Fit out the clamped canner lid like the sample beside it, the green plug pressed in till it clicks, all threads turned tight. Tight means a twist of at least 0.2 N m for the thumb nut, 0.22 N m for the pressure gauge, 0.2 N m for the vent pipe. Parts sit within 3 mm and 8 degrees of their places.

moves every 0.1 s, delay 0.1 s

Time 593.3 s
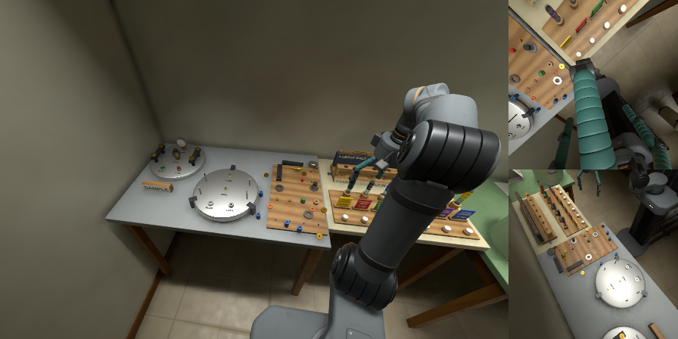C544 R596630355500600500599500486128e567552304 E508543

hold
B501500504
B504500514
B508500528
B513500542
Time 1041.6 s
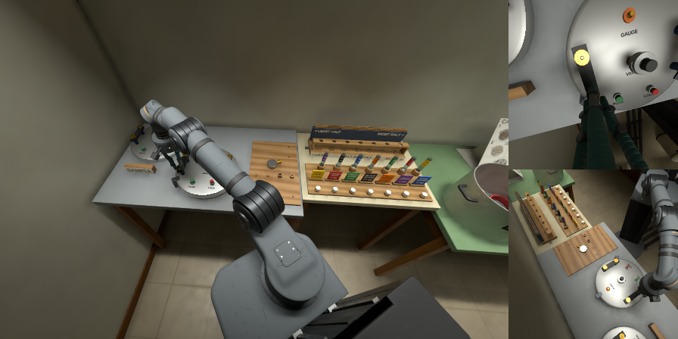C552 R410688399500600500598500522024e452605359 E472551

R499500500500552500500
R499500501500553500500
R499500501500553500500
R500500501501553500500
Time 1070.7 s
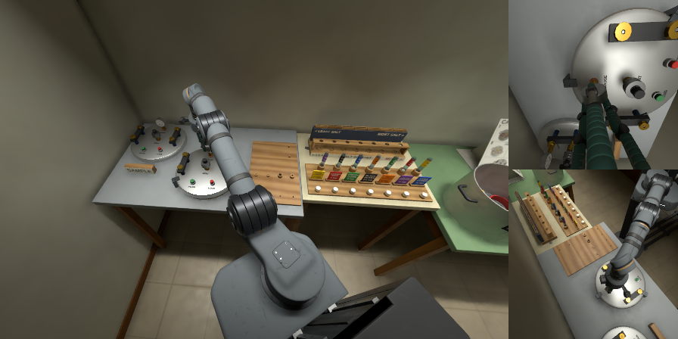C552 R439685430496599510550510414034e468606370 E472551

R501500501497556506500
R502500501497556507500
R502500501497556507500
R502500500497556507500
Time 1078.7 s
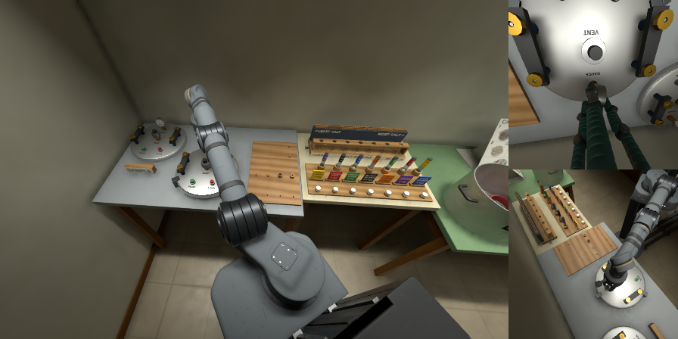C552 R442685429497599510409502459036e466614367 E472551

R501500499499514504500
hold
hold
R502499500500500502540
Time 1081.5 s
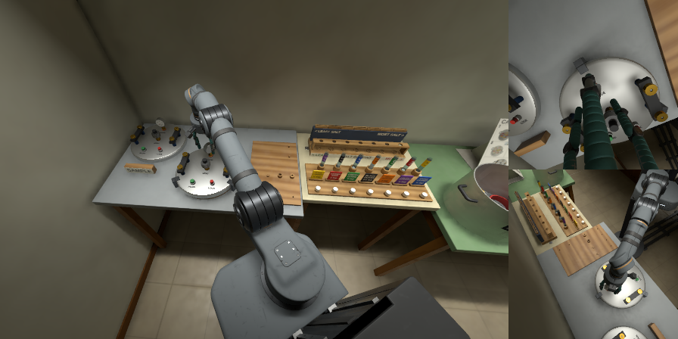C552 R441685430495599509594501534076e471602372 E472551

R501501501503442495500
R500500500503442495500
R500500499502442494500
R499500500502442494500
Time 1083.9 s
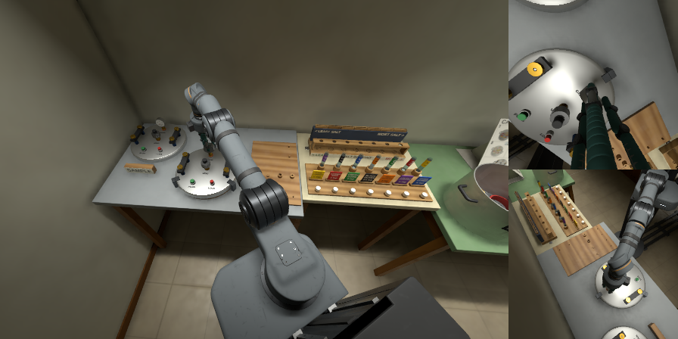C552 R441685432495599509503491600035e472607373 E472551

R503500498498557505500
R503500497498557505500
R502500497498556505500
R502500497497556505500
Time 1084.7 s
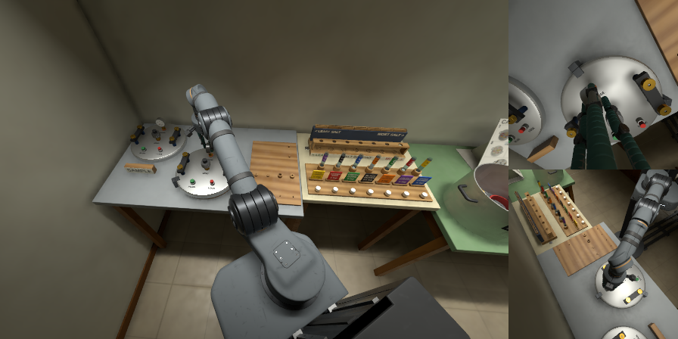C552 R443686430497599509597505478035e469602370 E472551

R499500497497557507500e497507494
R498500497498557507500
R498499498498556508500
R498499498498553507500
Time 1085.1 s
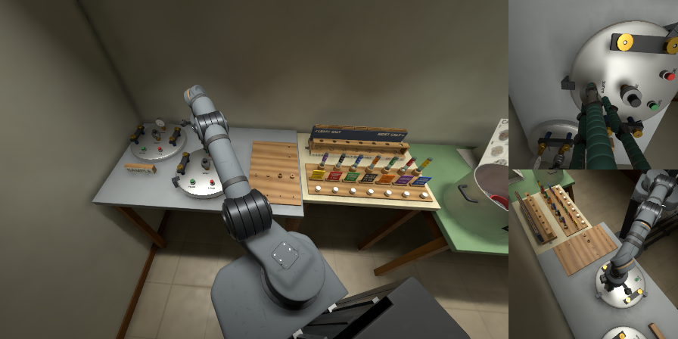C552 R442686429498600509558509419036e467605368 E472551

R499499499499534505500
hold
R502499500501502502500
hold
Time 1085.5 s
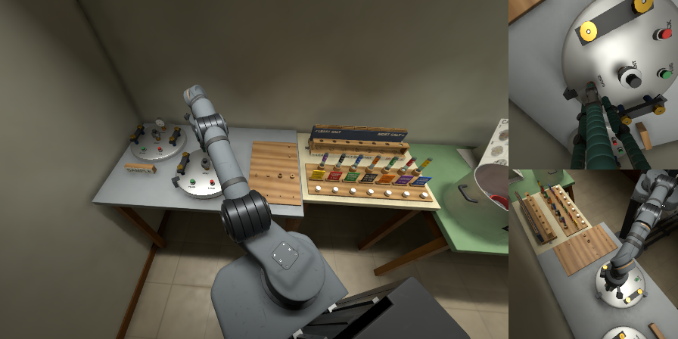C552 R441686428496600508521509403036e467607368 E472551

hold
R502499499501500501490
hold
hold
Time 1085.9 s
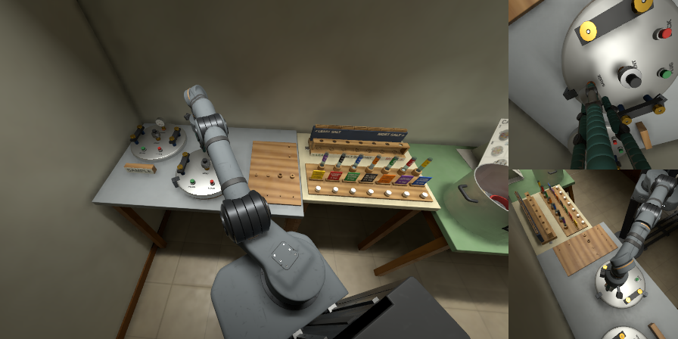C552 R441686428496600509521509403036e467607367 E472551

hold
hold
hold
R501499499501512502500
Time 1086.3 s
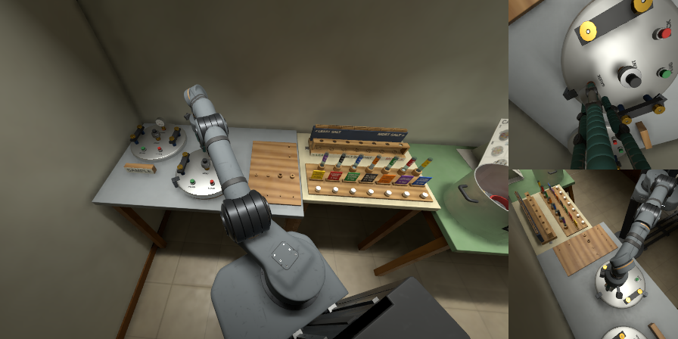C552 R441686428496600508521509403035e467607368 E472551

R500499499500521503500
R501499499501516503500
R501499499
hold
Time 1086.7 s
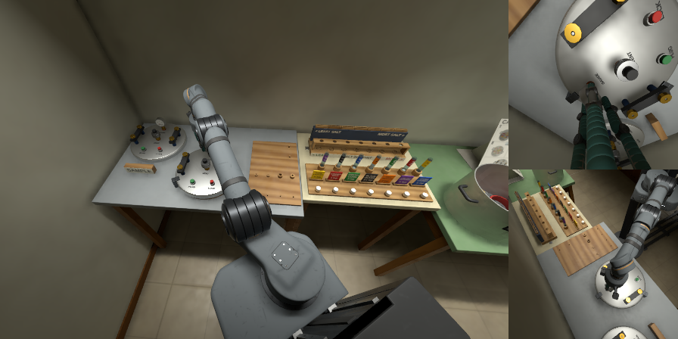C552 R441686428496600508501508400035e467608367 E472551

hold
R501499499501506502500
R501499499501509502500
hold
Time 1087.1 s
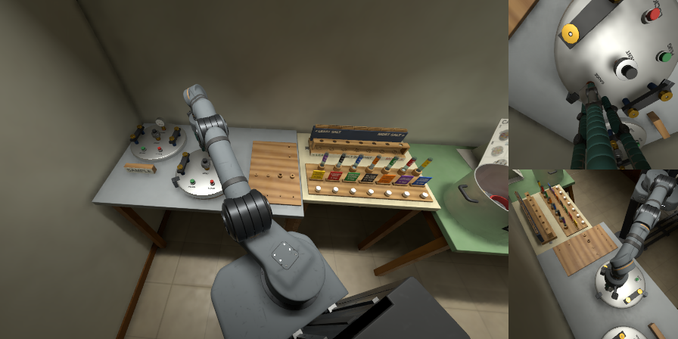C552 R441686428496600507497507400035e467608368 E472551

hold
hold
R502499499502502502516
hold
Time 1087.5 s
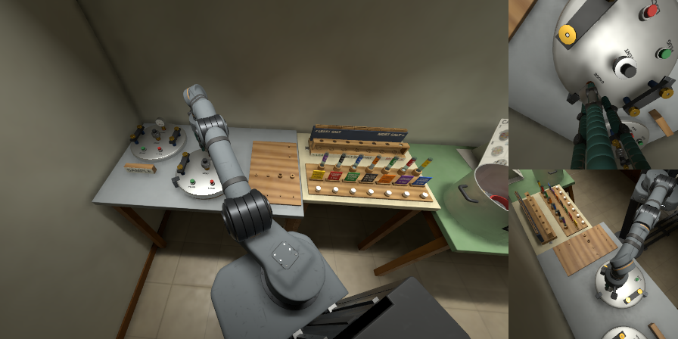C552 R441686428496600507494507400038e467608368 E472551

hold
hold
hold
hold
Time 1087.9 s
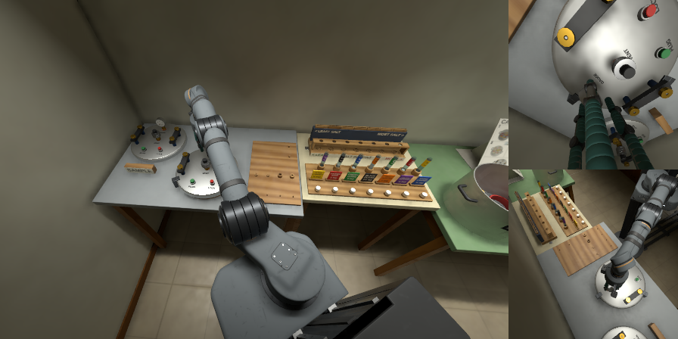C552 R441685428495599509493509401051e467608367 E472551

R500500500
hold
hold
hold
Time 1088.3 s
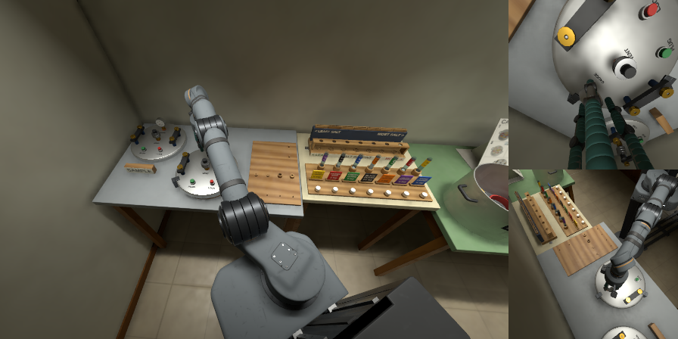C552 R441686429495599509493509401051e467608367 E472551

hold
R501488499
R501475498500500500503
R502469497500500499500
R504469494499500499510
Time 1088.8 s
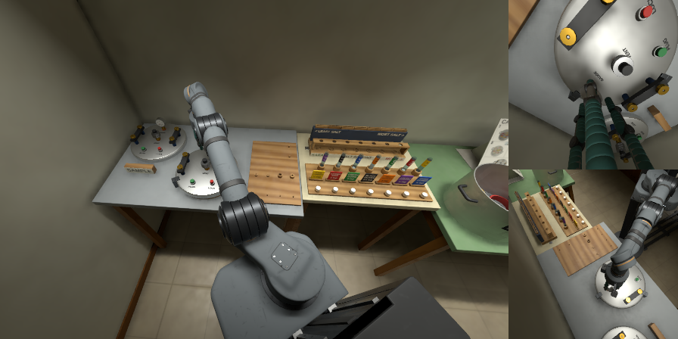C552 R441679428495599510493509401054e467603366 E472551

R510470487497500499500
R518470479495500498513
R521472474495500497500
R521477473495500497500e505477483
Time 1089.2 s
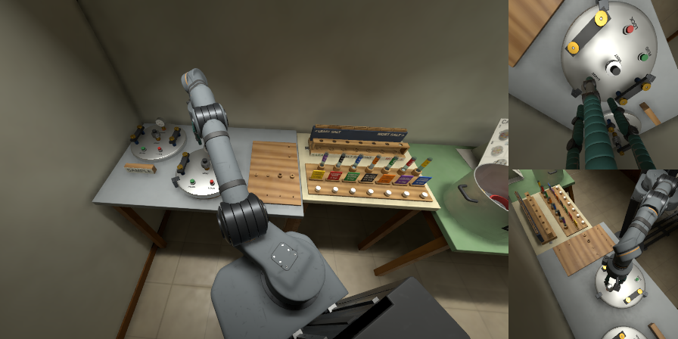C552 R446666422497600506493505400068e469590361 E472551

R518486477496500497500e503484486
R514494483496500497500
R508499490
hold
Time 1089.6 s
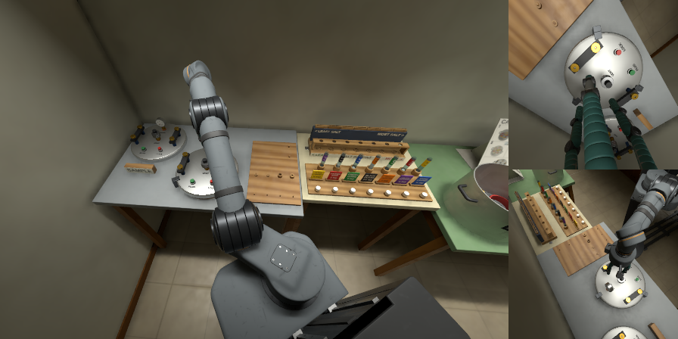C552 R453660413500600501493501400070e471585357 E472551

hold
hold
R500500500
hold
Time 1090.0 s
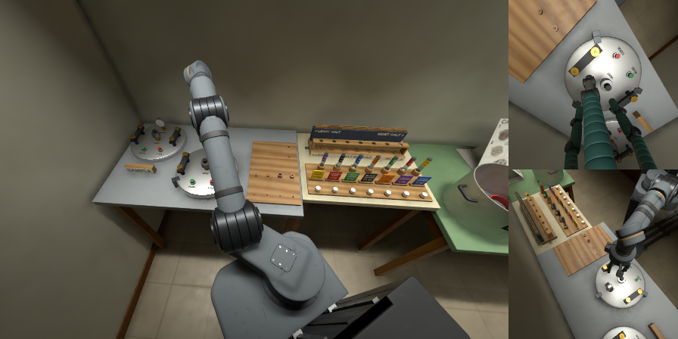C552 R453660413501600500493500400070e471585357 E472551

hold
hold
hold
hold
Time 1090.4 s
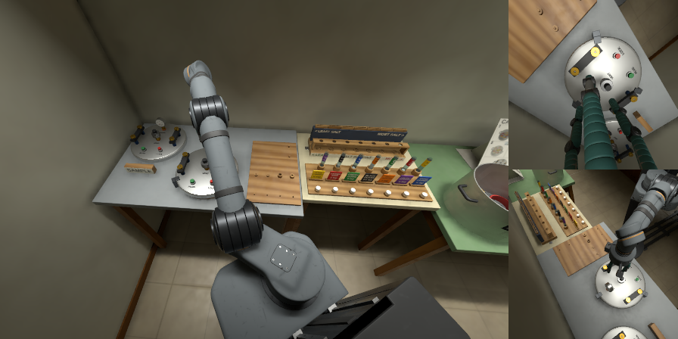C552 R453660413501600500493500400070e470585357 E472551

hold
hold
hold
hold
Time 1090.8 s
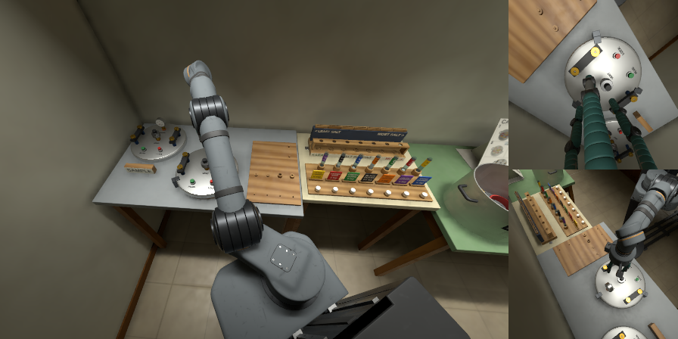C552 R453660413501600500493500400070e470585357 E472551

done
